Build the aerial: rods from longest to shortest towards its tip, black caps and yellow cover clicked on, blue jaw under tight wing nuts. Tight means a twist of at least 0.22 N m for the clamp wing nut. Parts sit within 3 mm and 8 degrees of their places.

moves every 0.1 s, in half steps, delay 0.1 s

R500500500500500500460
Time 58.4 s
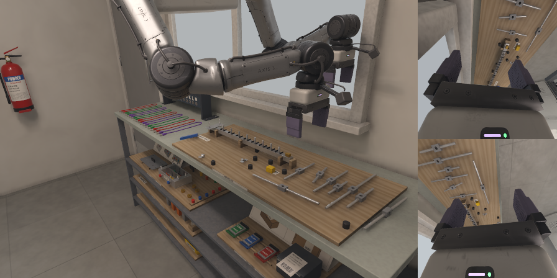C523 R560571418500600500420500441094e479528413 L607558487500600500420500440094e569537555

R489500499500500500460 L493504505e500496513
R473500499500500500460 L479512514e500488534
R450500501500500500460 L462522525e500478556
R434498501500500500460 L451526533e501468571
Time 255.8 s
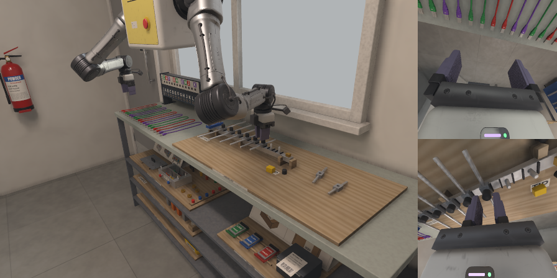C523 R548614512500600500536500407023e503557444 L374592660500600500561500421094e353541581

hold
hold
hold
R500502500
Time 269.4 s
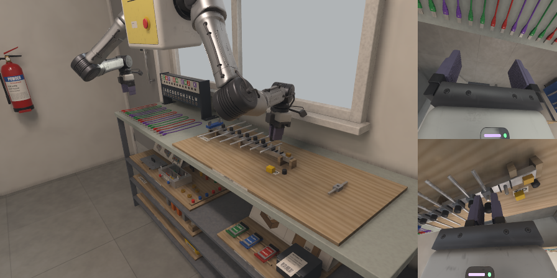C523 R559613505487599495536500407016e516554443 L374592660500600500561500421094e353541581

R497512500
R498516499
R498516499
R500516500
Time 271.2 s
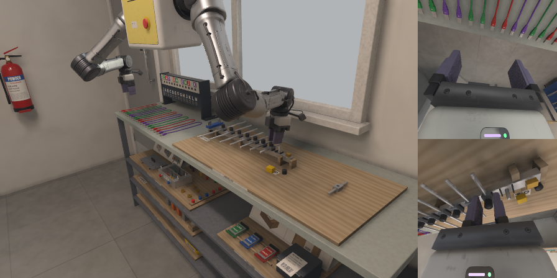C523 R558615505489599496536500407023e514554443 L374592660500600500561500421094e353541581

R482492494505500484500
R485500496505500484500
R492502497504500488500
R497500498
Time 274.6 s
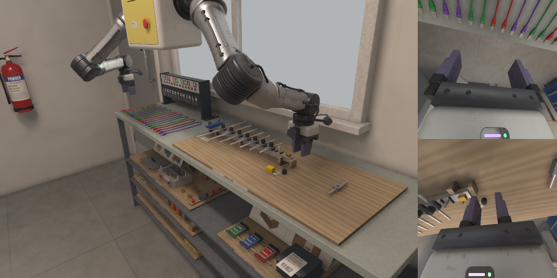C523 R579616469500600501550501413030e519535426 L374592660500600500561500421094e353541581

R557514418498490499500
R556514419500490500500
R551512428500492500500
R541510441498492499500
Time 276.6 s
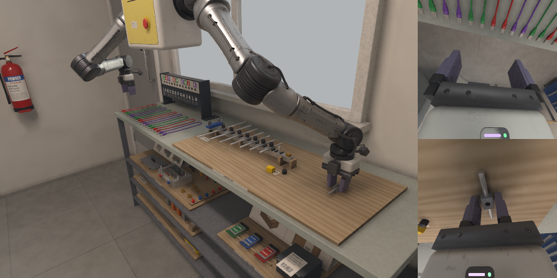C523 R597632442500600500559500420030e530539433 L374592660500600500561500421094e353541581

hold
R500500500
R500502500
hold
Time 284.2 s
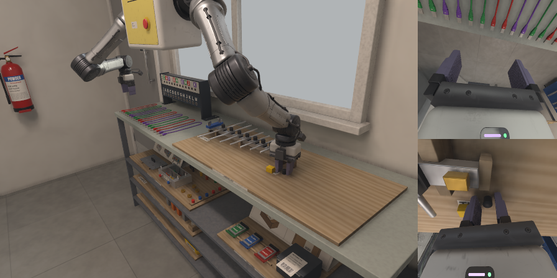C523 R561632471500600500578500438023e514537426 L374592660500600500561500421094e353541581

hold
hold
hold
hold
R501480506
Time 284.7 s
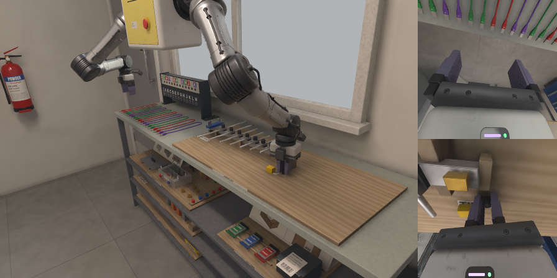C523 R561632471500600500578500438016e514537426 L374592660500600500561500421094e353541581

R500458516e499484489
R499442530
R501436544
R503432558
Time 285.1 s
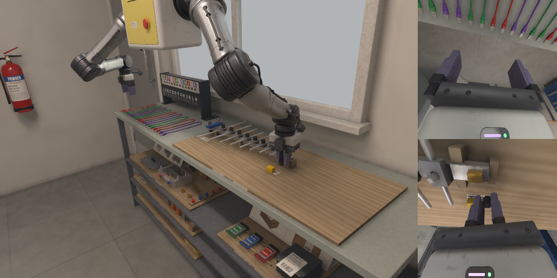C523 R561620478500600500578500438016e515533424 L374592660500600500561500421094e353541581

R503432568
R500446568
R499466563
R500496546
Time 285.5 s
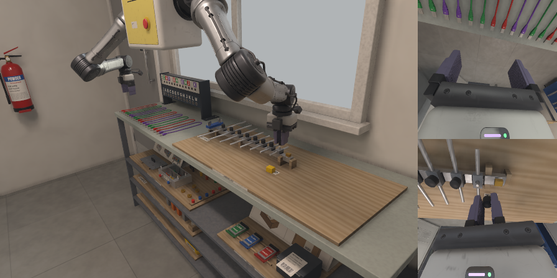C523 R561609492500600499578499438016e520536427 L374592660500600500561500421094e353541581

R500522526
R500522510
hold
hold
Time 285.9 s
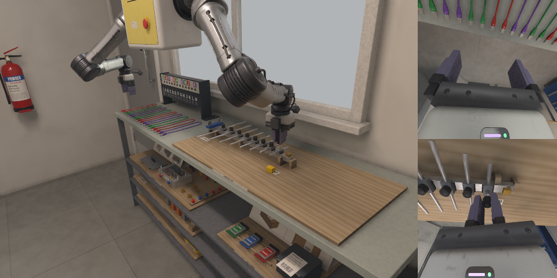C523 R561612495500600500578500438016e520539430 L374592660500600500561500421094e353541581

R500500500
hold
R500506500
R501512498
R501516498
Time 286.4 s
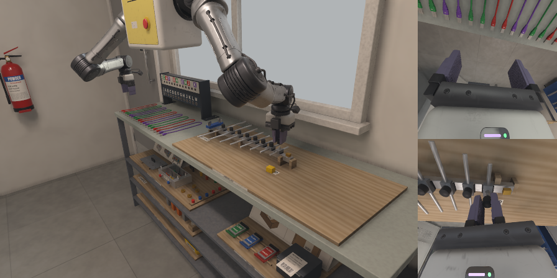C523 R561613495500600500578500438016e520540430 L374592660500600500561500421094e353541581

R500516500
R500516500
R500516500
R500514500
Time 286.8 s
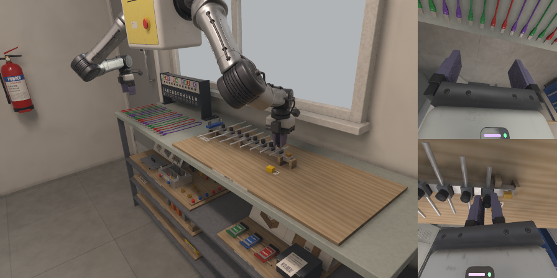C523 R562616495500600500578500438016e519542431 L374592660500600500561500421094e353541581

R500510500500500500510
R500504500500500500507
hold
hold
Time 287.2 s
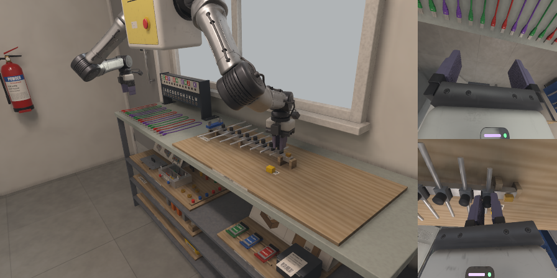C523 R562618495500600500578500438024e519542432 L374592660500600500561500421094e353541581

hold
hold
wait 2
R500492500
R500482500
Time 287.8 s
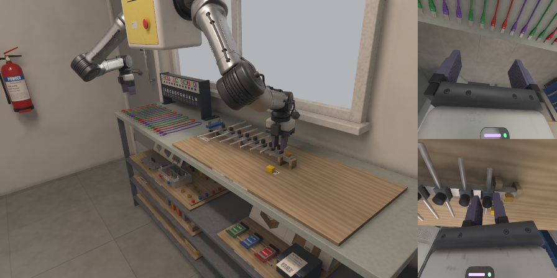C523 R562618495500600500578500438023e519542431 L374592660500600500561500421094e353541581

R500480500
R500486500
hold
hold
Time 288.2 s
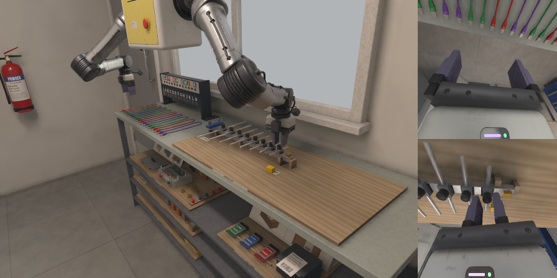C523 R562614495500600500578500438023e520540430 L374592660500600500561500421094e353541581

R500500500500500500477
hold
hold
hold
hold
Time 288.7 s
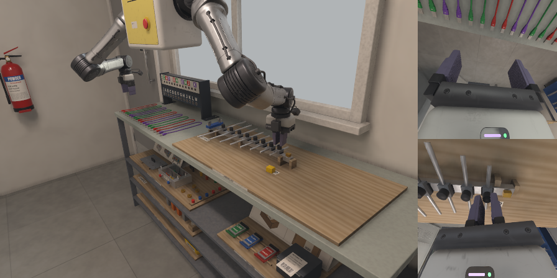C523 R562614495500600500578500438006e520540430 L374592660500600500561500421094e353541581

hold
hold
R500508500
R500514500
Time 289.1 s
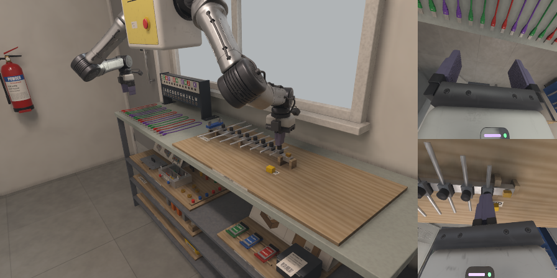C523 R562615495500600500578500438000e520541431 L374592660500600500561500421094e353541581

R498518499
R498520499
R498526499
R497530500
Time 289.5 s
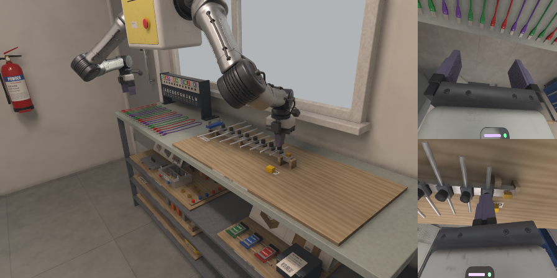C523 R562615495500600500578500438000e520541431 L374592660500600500561500421094e353541581

hold
hold
hold
R498512499
R497494498500502500537
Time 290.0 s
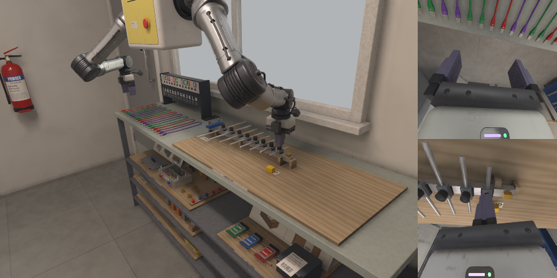C523 R562615495500600500579500438000e520541431 L374592660500600500561500421094e353541581

R490480484500504500500
R479472466501508498500
R468486444501512498500e456462463
R458508434500516500500
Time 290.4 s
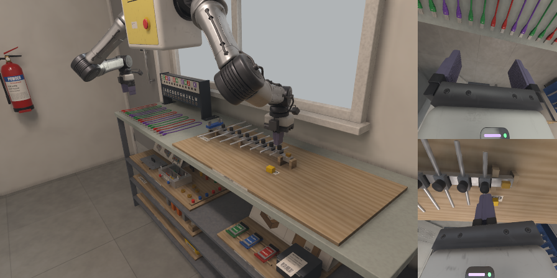C523 R557612488500600500575500434004e515535425 L374592660500600500561500421094e353541581

R460524438500516500500
R468530450500512500500
R480532467500508500500
R489532481
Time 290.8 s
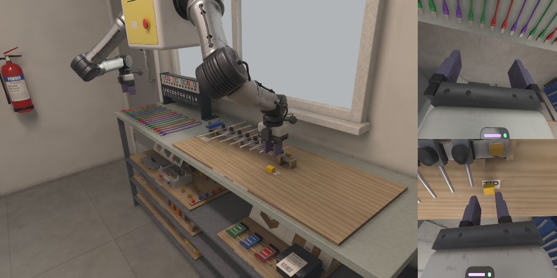C523 R550617477500600500568500427037e506532421 L374592660500600500561500421094e353541581

R495520493500502500500
R498506499
hold
hold
R500516500500502500500
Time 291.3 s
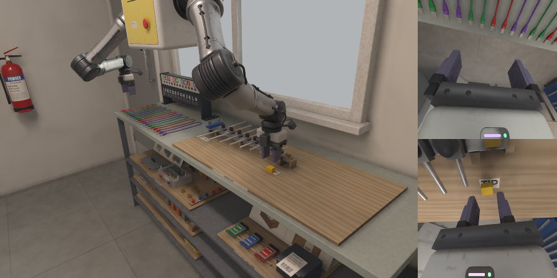C523 R550620476500600500568500426037e504532422 L374592660500600500561500421094e353541581

R500532500500506500500
R499540502
R499540502500502500500
R500534500
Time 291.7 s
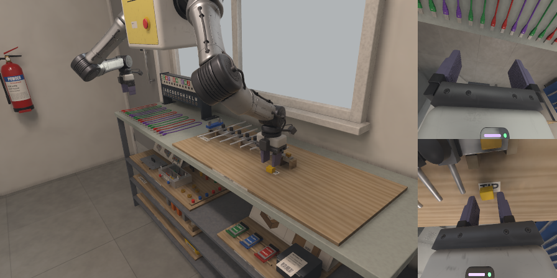C523 R550627476500600500565500424037e504537425 L374592660500600500561500421094e353541581

R500526500
R500514500
hold
hold
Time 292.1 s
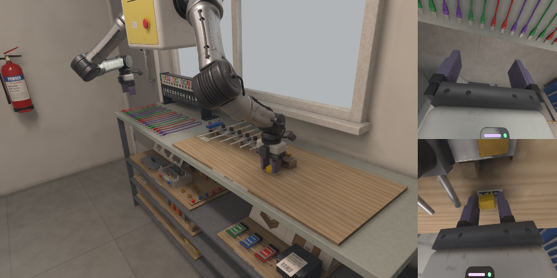C523 R549631476500600500565500424037e503539426 L374592660500600500561500421094e353541581

R500500500500500500463
hold
hold
hold
hold
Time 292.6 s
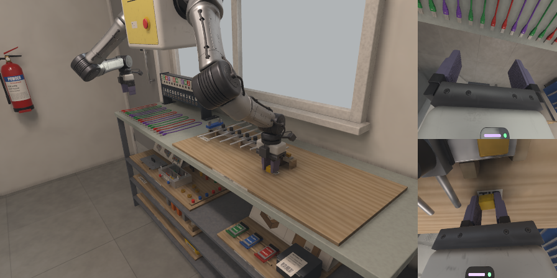C523 R549631476500600500565500424026e503539426 L374592660500600500561500421094e353541581

hold
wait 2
R504478501500502500500
R509454505
R521436509500502500500
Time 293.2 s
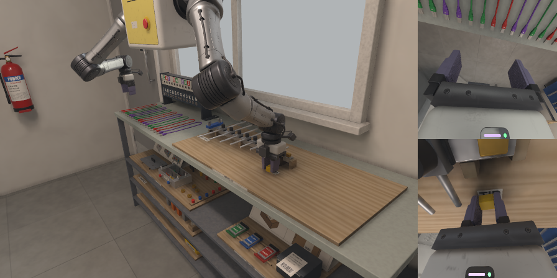C523 R550628477500600500565500424026e504537425 L374592660500600500561500421094e353541581

R533428516500504500500
R550424527500506500500
R558430533500506500500
R563460534500506500500
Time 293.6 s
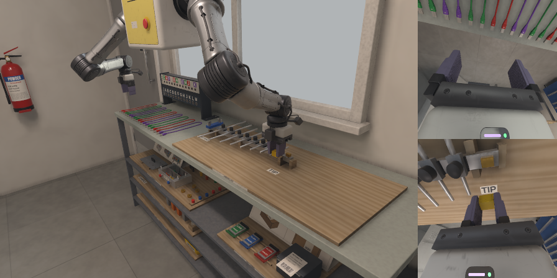C523 R558613481500600500562500422026e512533423 L374592660500600500561500421094e353541581

R555496530500506500500
R532524520500504500500
R514538508
R503528500
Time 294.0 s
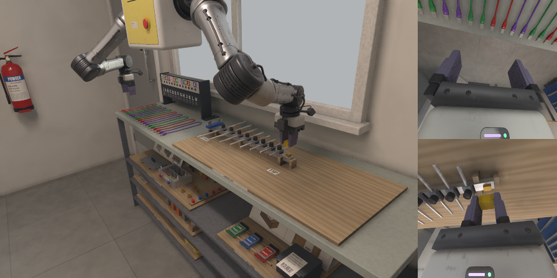C523 R568613486500600500559500420026e518539428 L374592660500600500561500421094e353541581

R500510500
hold
hold
R498506499
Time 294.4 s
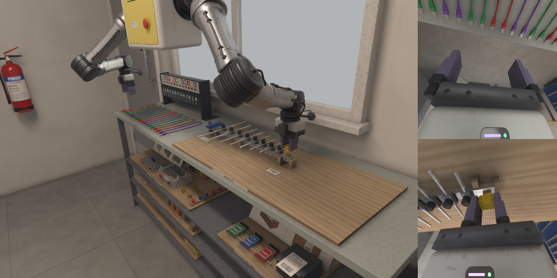C523 R568615486500600500560500420026e518539429 L374592660500600500561500421094e353541581

R498512499
R500514500
R502514501
R500516500
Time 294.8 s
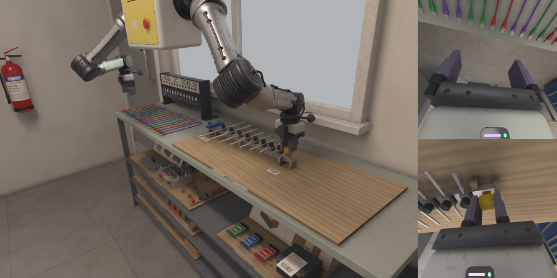C523 R568617486500600500560500420026e517541430 L374592660500600500561500421094e353541581

R498516499
R500514500
R502510501500500500510
R500504500500500500507
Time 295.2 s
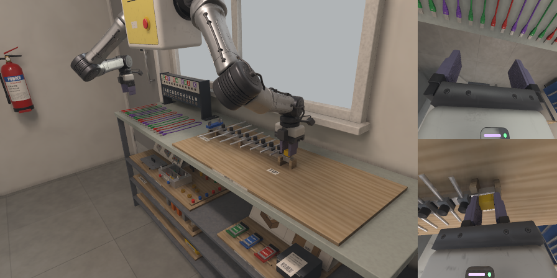C523 R568621486500600500560500420026e517542431 L374592660500600500561500421094e353541581

R500502500
hold
hold
hold
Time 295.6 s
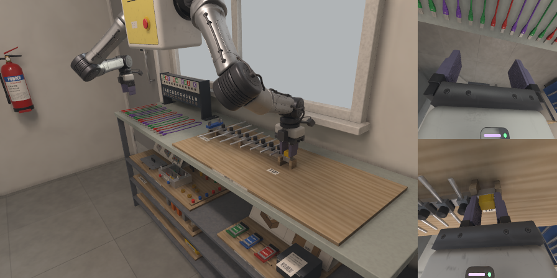C523 R568621486500600500560500420033e517542431 L374592660500600500561500421094e353541581

hold
hold
R500490500
R500480500
R500480500
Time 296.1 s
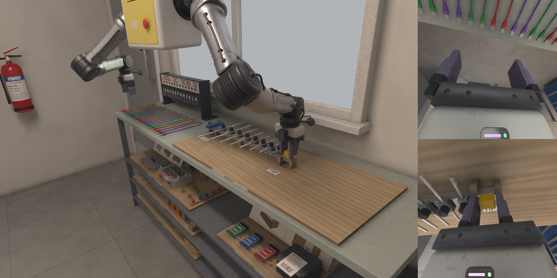C523 R568619486500600500560500420033e517541430 L374592660500600500561500421094e353541581

R498486499
hold
R500498500
R502500501500500500467
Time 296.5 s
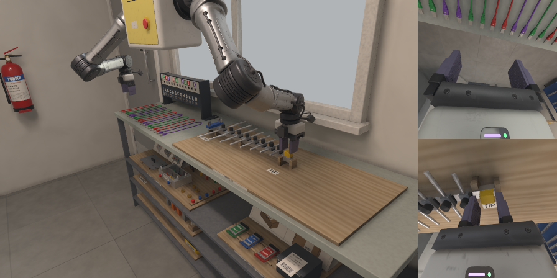C523 R568617486500600500560500420033e517540429 L374592660500600500561500421094e353541581

hold
R500500500
hold
hold
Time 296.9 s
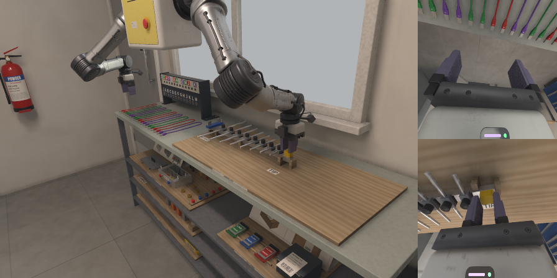C523 R568617486500600500560500420014e517540429 L374592660500600500561500421094e353541581

hold
hold
hold
hold
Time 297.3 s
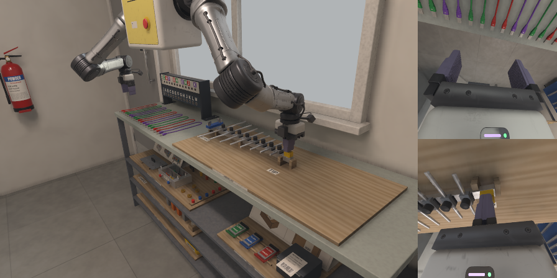C523 R568617486500600500560500420000e517540429 L374592660500600500561500421094e353541581

R500506500
R500514500
R500518500
R498522499
R498526499
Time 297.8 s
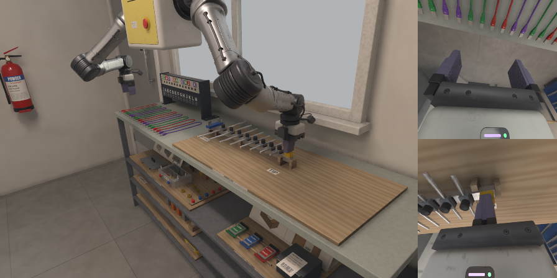C523 R568618486500600500560500420000e517541430 L374592660500600500561500421094e353541581

R500530500
hold
hold
hold
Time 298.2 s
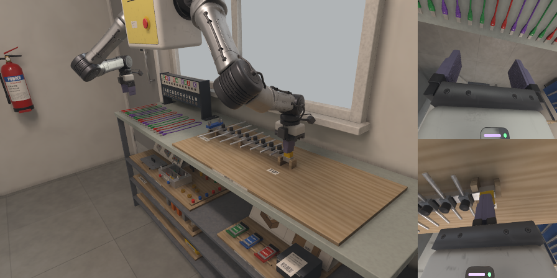C523 R568618486500600500560500420000e517541430 L374592659500600500561500421094e353541581

R500510500
R498490499500500500540
R495460496500500500540
R490432490498500499540e492464471
R482418484498500499540
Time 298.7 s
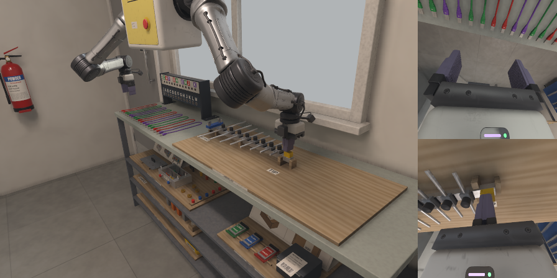C523 R567613486500600500560500420000e517537427 L374592660500600500561500421094e353541581

R474416482500500500540
R474422482502500501540
R478434483500500500540
R483448486500500500540
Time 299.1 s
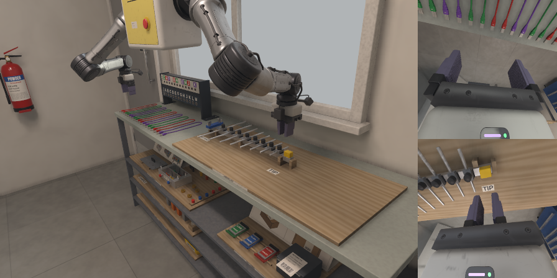C523 R562596482500600500559500419028e513526419 L374592660500600500561500421094e353541581

R487462490500500500537
R492480494
hold
R500500500
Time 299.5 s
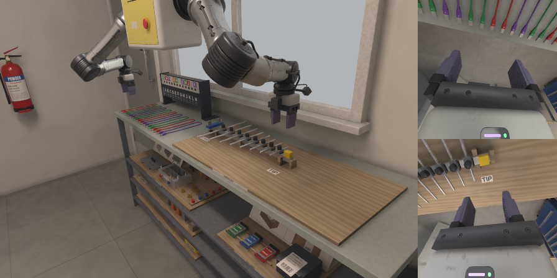C523 R560589480500600500559500419064e511523417 L374592660500600500561500421094e353541581

hold
hold
hold
hold
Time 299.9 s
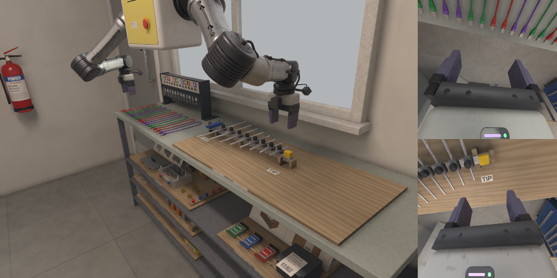C523 R560589480500600500559500419069e511523417 L374592660500600500561500421094e353541581

hold
hold
hold
hold
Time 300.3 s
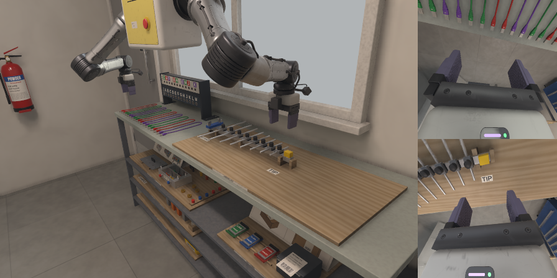C523 R560589480500600500559500419069e511523417 L374592660500600500561500421094e353541581

hold
hold
hold
hold
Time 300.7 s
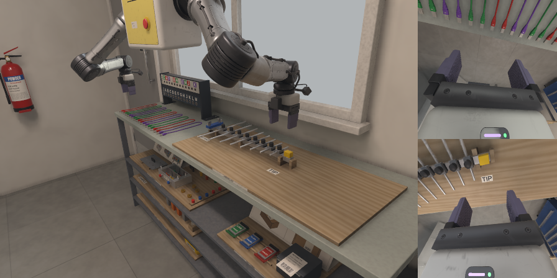C523 R560589480500600500559500419069e511523417 L374592660500600500561500421094e353541581

done
